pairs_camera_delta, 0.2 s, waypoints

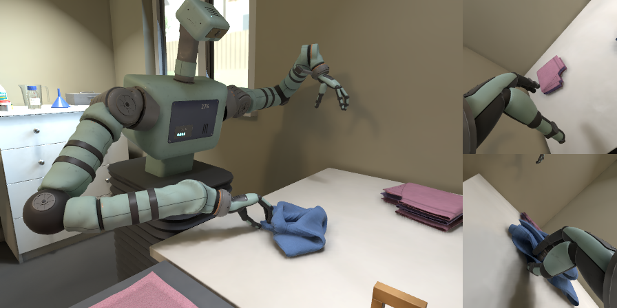R 80 172 763, 55 77 32, 80 -60 6, 15, tips 13 25 104, 18 54 105, 4 52 105. L 346 -167 1052, -1 97 24, -73 -17 66, 81, tips 13 10 103, 18 -89 104, 3 -90 105. Base. Camera 366, 1 -97 -23

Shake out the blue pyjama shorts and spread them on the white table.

R: position x=+3 y=+2 z=+1 grip=-7 thumb thumb_x=+0 thumb_y=+4 thumb_z=+0 index index_x=+0 index_y=-4 index_z=+0 middle middle_x=+0 middle_y=-5 middle_z=+0 | L: position x=+0 y=+0 z=+0 rotation rx=+0.0 ry=+0.0 rz=+0.1 | base forward=+0 left=+0 turn_left=+0.0
